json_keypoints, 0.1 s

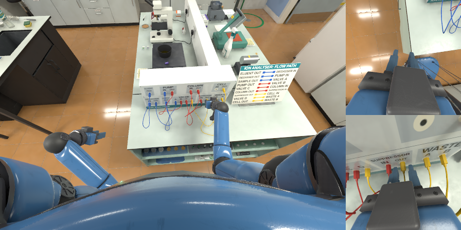R 631 -306 906, 72 0 -69, 0 -100 0, 28. L 383 360 1025, 48 -15 -87, -30 -95 0, 30. Base. Camera 99 -5 1669, 50 -4 -87, -8 -100 0
{"right": {"points": [544.6, -305.6, 988.8, 631.2, -281.5, 905.7, 631.0, -330.0, 905.5]}, "left": {"points": [325.6, 377.6, 1129.4, 375.5, 336.5, 1025.4, 390.3, 383.7, 1025.5]}, "base": [0.0, 0.0, 0.000]}

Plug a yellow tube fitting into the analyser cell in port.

{"right": {"points": [514.5, -310.9, 1013.2, 599.7, -283.4, 929.7, 601.4, -331.8, 929.5]}, "left": {"points": [324.5, 377.7, 1129.8, 374.6, 336.6, 1025.8, 389.3, 383.8, 1026.0]}, "base": [0.2, 0.0, 0.000]}
